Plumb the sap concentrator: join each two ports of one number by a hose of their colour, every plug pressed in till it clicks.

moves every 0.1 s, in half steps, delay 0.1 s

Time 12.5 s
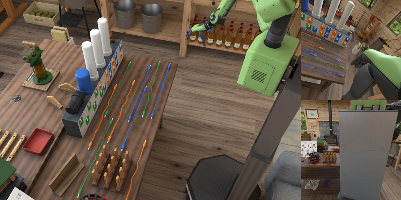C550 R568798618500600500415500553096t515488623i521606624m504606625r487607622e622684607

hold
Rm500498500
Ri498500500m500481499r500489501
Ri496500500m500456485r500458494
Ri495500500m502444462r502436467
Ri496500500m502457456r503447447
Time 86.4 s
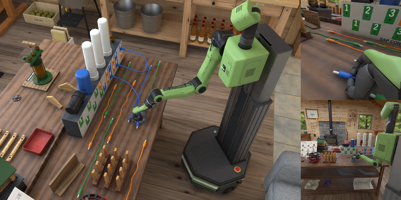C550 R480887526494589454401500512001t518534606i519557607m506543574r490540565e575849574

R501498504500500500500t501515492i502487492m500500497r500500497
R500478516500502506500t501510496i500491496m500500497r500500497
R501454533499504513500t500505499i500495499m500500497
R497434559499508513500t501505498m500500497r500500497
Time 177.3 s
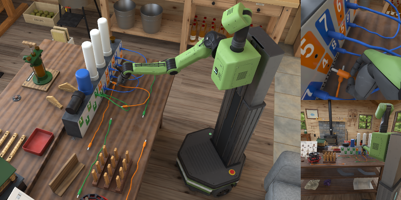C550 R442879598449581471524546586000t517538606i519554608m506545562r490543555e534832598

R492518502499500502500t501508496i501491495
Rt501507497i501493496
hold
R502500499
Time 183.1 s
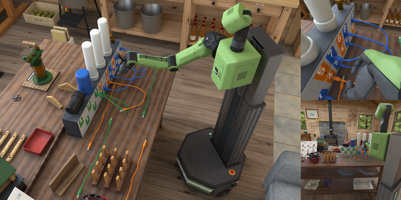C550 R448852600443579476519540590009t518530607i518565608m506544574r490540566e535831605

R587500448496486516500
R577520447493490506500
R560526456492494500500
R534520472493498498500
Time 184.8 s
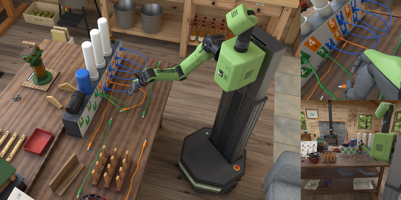C550 R466854550449572453485546588009t518530607i518564608m506544574r490540566e545842589

B488499579
B489499575
R500500500 B490499569
B492499560
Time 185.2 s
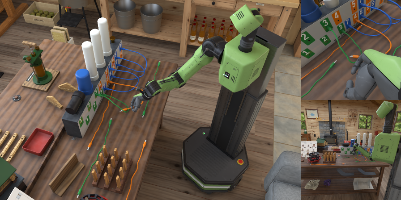C550 R473854522459572444468546583009t518530607i518564608m506544574r490540566e542842577

B493500549
B495500536
R499500502 B497500523
hold
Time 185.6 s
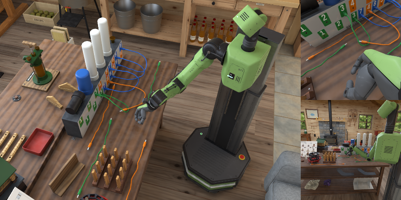C550 R482854500469572439455546577009t518530607i518564608m506544574r490540566e542842566

R499500502
hold
hold
hold
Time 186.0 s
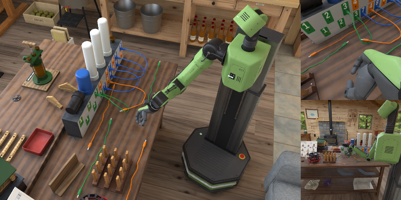C550 R483854500469572438455546577009t518530607i518564608m506544574r490540566e542842566

hold
R494506530508500503500
R488512562517502506500
R484516592525502507500
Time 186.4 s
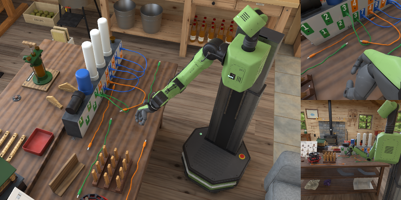C550 R481855506467575443454540579009t518530607i518564608m506544574r490540566e541842571

R482518604529504508500
R481520612533504508500
R481522612536504507500
R481524612537504505500
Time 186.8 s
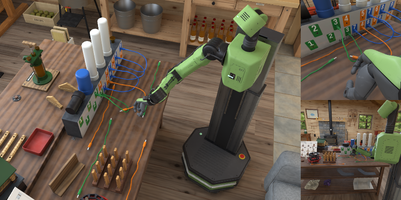C550 R478859525462583459454522586009t518530607i518564608m506544574r490540566e538838584

R481526610537504503500
R484528603534506500500
R486532591529508498500
R489536571521508495500
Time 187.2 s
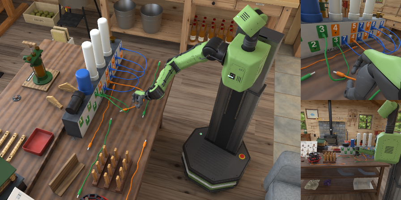C550 R474865548460590481457500590009t518530607i518564608m506544574r490540566e536831599

R492536552515508493500
R495536530509508493500
R498532516502508494500
R500520506
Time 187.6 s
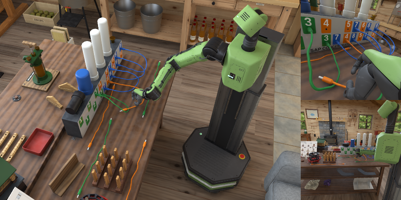C550 R473873558464593492462493592009t518530607i518564608m506544574r490540566e536829602

R499508502501502498500
hold
hold
hold
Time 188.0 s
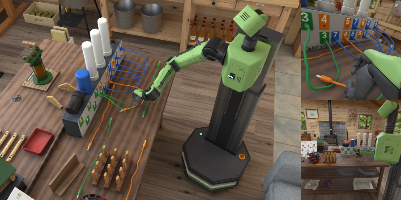C550 R473874558465593493463494593009t518530607i518564608m506544574r490540566e537830602

hold
R501498498
hold
R501498498
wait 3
R499526502497504497500
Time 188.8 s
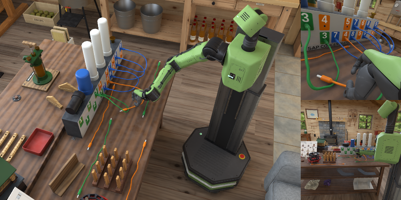C550 R473874558465593492463494593009t518530607i518564608m506544574r490540566e537830601

R499550504495506496500
R499556504494506494500
R499546502496504494500
R499536502497504497500
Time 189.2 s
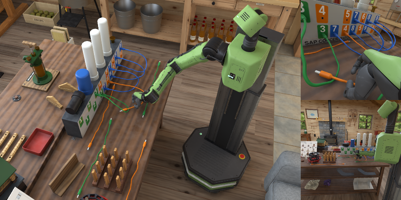C550 R473882559467594491466497594009t518530607i518564608m506544574r490540566e539833600

R502528501497504497500
R500516500
hold
R500502500
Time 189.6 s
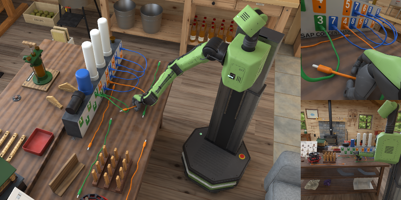C550 R473888559469595490468500595008t518530606i518564608m506544574r490540566e540835598

Ri499500500
Rt500501500i500496500
Rt500502500i500495500
Rt500504500
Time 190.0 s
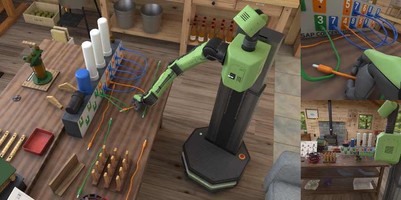C550 R473888559469595490468500595008t518531606i518563608m506544574r490540566e540835598

Ri501495500
Ri501495500
Rt499502500
Rt499502500i500496500
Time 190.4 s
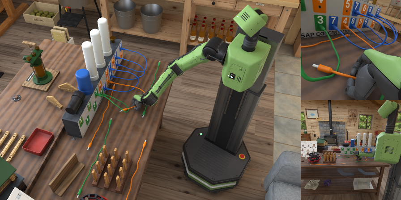C550 R473888559469595490468500595001t518534606i519557608m506544574r490540566e540835598

Rt499503500i500496500
Rt499498500i500496500
Ri501495500
Rt500498500
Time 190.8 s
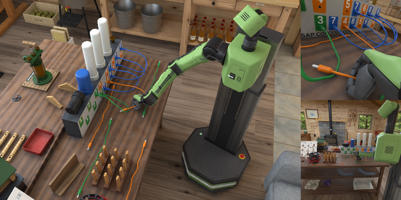C550 R473888559469595490468500595000t518535606i519554608m506544574r490540566e540835598

Ri501495499
Ri500498499
Rt500505498i500496497m500500499r500500499
Rt500509496i501492495m500500497r500500497
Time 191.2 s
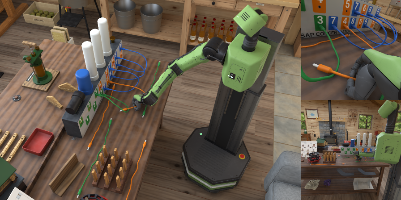C550 R473888559469595490468500595000t518533606i520551608m506544574r490540566e540835598

Rt501512494i502489493
R500498500m500500497r500500497
R506478500501496503500t501512495m500500497r500500497
R514456497505488504500i502488493m500500497
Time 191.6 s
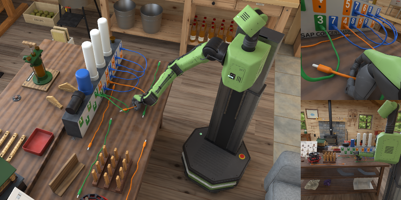C550 R473888559469595490468500595000t518535606i520551608m506544571r490540563e540835598

R531442492508474503500t500508497i501491495m500500497r500500497
R545442487508460501500t500505498i501494497m500500497r500500497
R547452481509452499500i501494496m500500497
R541466475510448497500t500507497i501492495m500500497r500501497
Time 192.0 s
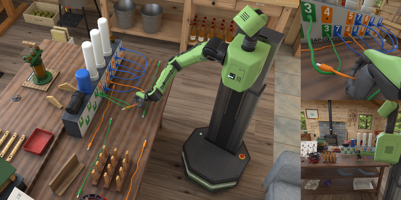C550 R478878557469594489453495588000t518535606i520551608m506544568r490540560e540831605

R528480470508446496500t500506497i501493496m500500497
R519490466507446498500
R503498463504446499500m500501498r500501499
R488504457504446501500
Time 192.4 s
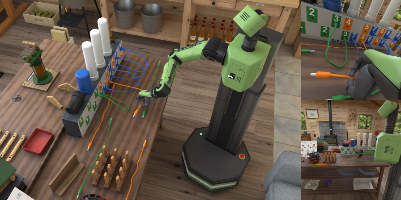C550 R485872550476596483421491561000t518535606i519551608m506544564r490541557e540824614

R465518449501452503500t500507497r500501499
R447532447497462503500t501508496i502492495r500501499
R446540455491478501500t501509496i502491494
R458544470490494498500t501510495i502490493
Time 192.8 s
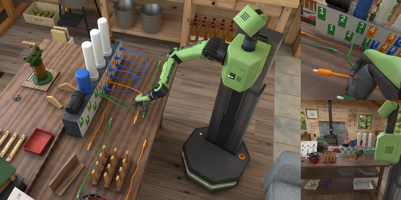C550 R479876542481596478407490535000t518535606i519551608m506545563r490543556e540825612

R472542483491504497500t501511494i503489492
R484536492493508495500t501513494i503488492
R492520497495506496500t501511495i502489493
R498506499t500507497i501493496
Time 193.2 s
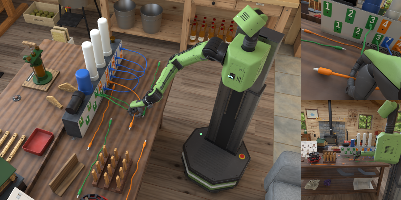C550 R473884537483595472406494535000t518535606i519551608m506545563r490543555e542831606

Rt500506497
hold
hold
R500500500
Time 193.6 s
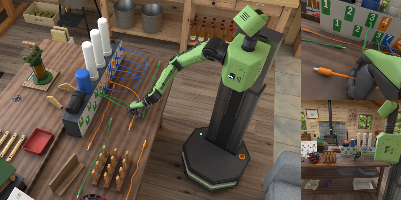C550 R472885537483594471407495536000t518535606i519551608m506545563r490543555e542832605

hold
R499502502
hold
hold
hold
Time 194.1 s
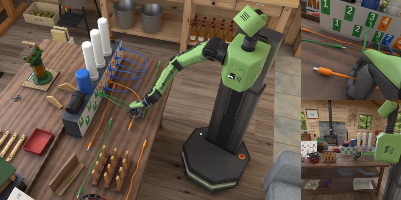C550 R472885537483594471407495536000t518535606i519551608m506545563r490543555e542832605

Rt500505498i501496497m500500501r500500501
Rt500499500i500505499m500498503r500498505
Rt499492501i498514499m500500506r500497507
Rt499489501i498517499m500499506r500499506
Ri498516500m500500506r500499506
Rt500496500i499511500m500500506
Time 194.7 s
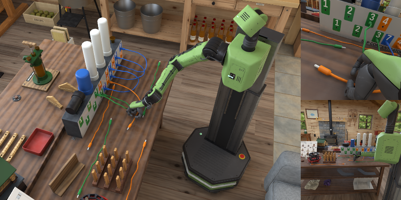C550 R472885537483594471407495536010t517529607i518563607m506544568r490540562e542832605

Rt500499499i499507500
Rr500500501
R502492501502498501500
R504480506505496504500i500499500
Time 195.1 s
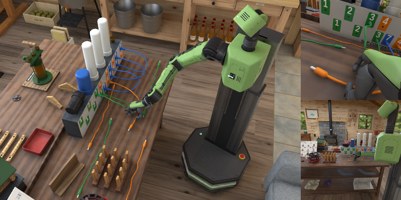C550 R472885537483594471407495536020t517524606i516574607m506544574r490540566e542831606

R507466509508492507500i500498500
R509458512510488508500i500497500
R509444512513484511500
R505426508518480515500i500498500
